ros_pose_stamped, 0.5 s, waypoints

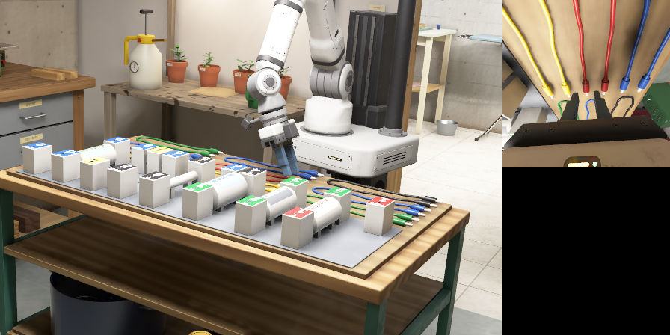R 477 191 915, -7 40 -91, -99 -17 0, 28. Base. Camera 1876 1262 1424, -73 -63 -28, -66 75 6
pose: {position: {x: 0.4766, y: 0.1906, z: 0.9151}, orientation: {x: -0.748, y: 0.630, z: 0.162, w: 0.135}}
gripper: {position: 0.0281}
base: {forward: 0.0000, left: 0.0000, turn_left: 0.000}

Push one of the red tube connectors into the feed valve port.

pose: {position: {x: 0.4766, y: 0.1892, z: 0.8870}, orientation: {x: -0.743, y: 0.636, z: 0.161, w: 0.136}}
base: {forward: -0.0002, left: 0.0000, turn_left: 0.000}
